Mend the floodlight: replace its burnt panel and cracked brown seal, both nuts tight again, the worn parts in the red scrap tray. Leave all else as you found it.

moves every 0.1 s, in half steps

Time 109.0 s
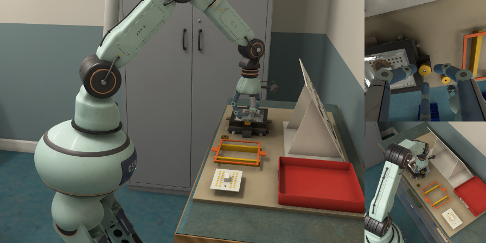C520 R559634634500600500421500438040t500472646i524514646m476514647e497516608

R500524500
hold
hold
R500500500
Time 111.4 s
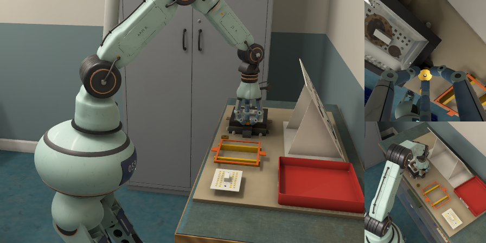C520 R559637634500600500505500400021t500481646i516510646m485509646e498518609

R499498501500390500500
R499498501500390500500t500519490
R499498501500390500500
R499498501500392500500
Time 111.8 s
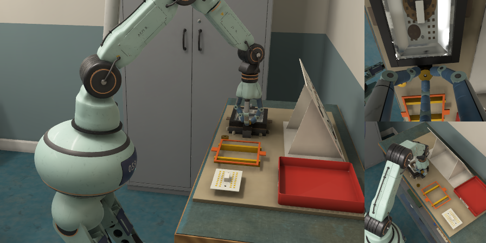C520 R560637634500600500577500436021t500481645i516510646m485510646e498518609

R497498500500390500500
R497498500500390500500
R497498500499390501500
R497498500497390500500
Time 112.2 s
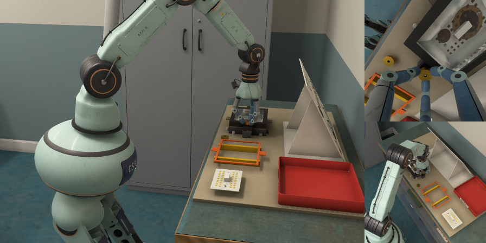C520 R560637634500600500599500513021t500481645i516510646m485510646e498518609

R497498500499392499500
R497498500500392500500
R497498500499390501500
R497498500499392501500
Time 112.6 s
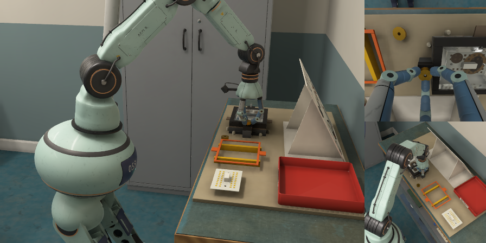C520 R560637634500600500559500581021t500481645i516510646m485509646e498518609

R496498499499390501500
R496498499500392500500
R496498499500390500500
R496498499499390499500
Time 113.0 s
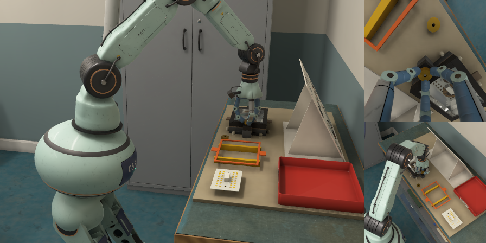C520 R560637634500600500480500598021t500481645i515510646m484509646e498518609

R499498499497392500500
R499498499499390501500
R499498499500392500500
R499498499500390500500
